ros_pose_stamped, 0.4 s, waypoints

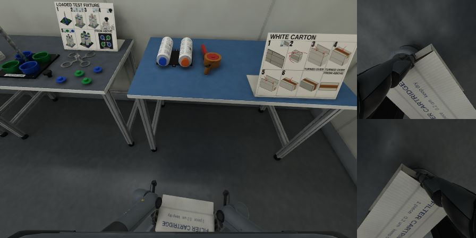R 207 -124 424, 2 88 -47, -28 -45 -85, 28, tips 59 103 74, 33 143 96, 6 153 101, -22 145 97. L 229 48 423, -21 -86 -47, 15 -50 85, 29, tips 55 -104 74, 34 -144 95, 6 -154 100, -22 -146 95. Base. Head 0 52. Camera 125 0 1351, 62 0 -78, 0 -100 0
right_pose: {position: {x: 0.2066, y: -0.1245, z: 0.4238}, orientation: {x: -0.848, y: 0.127, z: 0.063, w: 0.511}}
right_gripper: {position: 0.0282}
right_thumb: {thumb_x: 0.0586, thumb_y: 0.1032, thumb_z: 0.0738}
right_index: {index_x: 0.0334, index_y: 0.1430, index_z: 0.0961}
right_middle: {middle_x: 0.0056, middle_y: 0.1529, middle_z: 0.1011}
right_ring: {ring_x: -0.0219, ring_y: 0.1449, ring_z: 0.0967}
left_pose: {position: {x: 0.2287, y: 0.0477, z: 0.4232}, orientation: {x: 0.856, y: 0.010, z: -0.130, w: 0.499}}
left_gripper: {position: 0.0291}
left_thumb: {thumb_x: 0.0546, thumb_y: -0.1037, thumb_z: 0.0737}
left_index: {index_x: 0.0335, index_y: -0.1442, index_z: 0.0950}
left_middle: {middle_x: 0.0056, middle_y: -0.1543, middle_z: 0.0998}
left_ring: {ring_x: -0.0220, ring_y: -0.1457, ring_z: 0.0954}
base: {forward: 0.0000, left: 0.0000, turn_left: 0.000}
head: {pan: 0.001, tilt: 0.902}

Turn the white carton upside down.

right_pose: {position: {x: 0.2207, y: -0.1102, z: 0.4360}, orientation: {x: -0.840, y: 0.113, z: 0.048, w: 0.528}}
right_gripper: {position: 0.0255}
right_thumb: {thumb_x: 0.0600, thumb_y: 0.1022, thumb_z: 0.0746}
right_index: {index_x: 0.0325, index_y: 0.1401, index_z: 0.0998}
right_middle: {middle_x: 0.0056, middle_y: 0.1490, middle_z: 0.1053}
right_ring: {ring_x: -0.0209, ring_y: 0.1406, ring_z: 0.0999}
left_pose: {position: {x: 0.2379, y: 0.0325, z: 0.4357}, orientation: {x: 0.847, y: 0.000, z: -0.119, w: 0.518}}
left_gripper: {position: 0.0265}
left_thumb: {thumb_x: 0.0591, thumb_y: -0.1026, thumb_z: 0.0746}
left_index: {index_x: 0.0324, index_y: -0.1406, index_z: 0.0993}
left_middle: {middle_x: 0.0056, middle_y: -0.1502, middle_z: 0.1049}
left_ring: {ring_x: -0.0210, ring_y: -0.1406, ring_z: 0.1014}
base: {forward: -0.0001, left: 0.0000, turn_left: 0.000}
head: {pan: 0.001, tilt: 0.904}
